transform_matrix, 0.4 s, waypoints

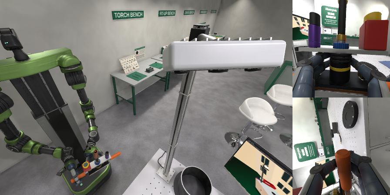R 522 -111 976, 91 -13 -39, -38 5 -92, 0, tips 0 2 139, 12 2 143, -12 1 143. L 538 25 1024, 99 -14 0, -14 -99 0, 39, tips 0 27 144, 12 -32 147, -12 -28 147. Base. Camera 1035 -68 1866, -52 62 -59, 76 65 1
right matrix: -0.135 -0.384 0.913 0.522 -0.991 0.049 -0.126 -0.111 0.004 -0.922 -0.388 0.976; gripper: 0.000; thumb: 0.000 0.002 0.139; index: 0.012 0.002 0.143; middle: -0.012 0.001 0.143
left matrix: 0.001 -0.137 0.991 0.538 -0.004 -0.991 -0.137 0.025 1.000 -0.004 -0.002 1.024; gripper: 0.039; thumb: 0.000 0.027 0.144; index: 0.012 -0.032 0.147; middle: -0.012 -0.028 0.147
base: 0.000 0.000 0.000

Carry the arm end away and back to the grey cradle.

right thumb: 0.000 0.019 0.128; index: 0.012 -0.014 0.135; middle: -0.012 -0.015 0.134
left matrix: -0.001 -0.137 0.991 0.538 -0.005 -0.991 -0.137 0.025 1.000 -0.005 0.000 1.026; gripper: 0.024; thumb: 0.000 -0.003 0.130; index: 0.012 -0.004 0.139; middle: -0.012 -0.001 0.137
base: 0.004 0.000 0.000
